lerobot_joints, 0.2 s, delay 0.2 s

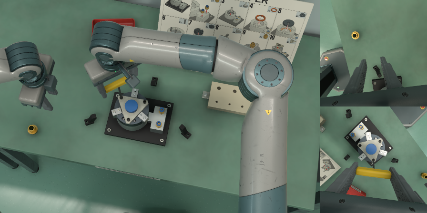R joints 101 2 -92 90 -79 88 -128, 540 116 212, 0 0 -100, -59 81 0, 79. L joints 107 59 -108 124 96 -83 -30, 494 304 159, 0 0 -100, 100 -8 0, 36. Torso joints 679. Base. Camera 119 -40 1328, 32 3 -95, 13 -99 1
{"right_j1.pos": 101.2, "right_j2.pos": 1.9, "right_j3.pos": -92.1, "right_j4.pos": 90.3, "right_j5.pos": -79.1, "right_j6.pos": 88.4, "right_j7.pos": -127.8, "right_grip.pos": 62, "left_j1.pos": 107.2, "left_j2.pos": 58.5, "left_j3.pos": -107.5, "left_j4.pos": 124.1, "left_j5.pos": 95.6, "left_j6.pos": -82.5, "left_j7.pos": -30.5, "left_grip.pos": 28, "t1.pos": 679.3, "forward.pos": 0.0, "left.pos": 0.0, "turn_left.pos": 0.0}

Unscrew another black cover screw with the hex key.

{"right_j1.pos": 103.5, "right_j2.pos": 1.9, "right_j3.pos": -93.7, "right_j4.pos": 90.2, "right_j5.pos": -77.0, "right_j6.pos": 86.8, "right_j7.pos": -101.2, "right_grip.pos": 54, "left_j1.pos": 107.3, "left_j2.pos": 58.6, "left_j3.pos": -107.5, "left_j4.pos": 124.1, "left_j5.pos": 95.7, "left_j6.pos": -82.6, "left_j7.pos": -30.5, "left_grip.pos": 28, "t1.pos": 679.0, "forward.pos": -0.1, "left.pos": 0.0, "turn_left.pos": 0.0}
